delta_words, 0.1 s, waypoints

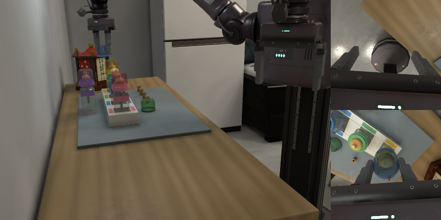R -260 141 1323, -1 100 1, -81 -1 59, 51. L 254 154 670, 0 100 0, -77 0 63, 110. Base. Camera 384, -1 30 95, 100 3 0

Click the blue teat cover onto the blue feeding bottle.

R right 11 down 1 near 25 tipnear 1 close 4 L right 0 tipaway 0 B500500500
